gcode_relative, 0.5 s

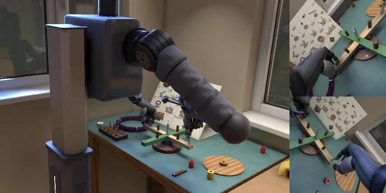R 392 -116 124, 3 1 -100, 91 41 3, 6, tips 15 31 124, 16 61 126, 6 43 73, -10 40 65, -22 40 58. L 393 158 81, 0 0 -100, -95 30 0, 9, tips 15 -30 124, 15 -64 125, 7 -44 74, -10 -40 66, -22 -39 60. Base. Camera -588 -953 658, 63 73 -28, 76 -64 4

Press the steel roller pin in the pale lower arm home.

T1 G91 G1 X3.8 Y-3.1 Z-14.6 A0.0 B0.0 C0.0 S7.5
T1 M100 (index) -0.5 1.3 -0.8
T1 M100 (ring) 0.0 -0.2 1.8
T1 M100 (little) 0.0 0.1 1.1
T2 G91 G1 X1.0 Y0.8 Z-9.4 A0.0 B0.0 C0.0 S9.5
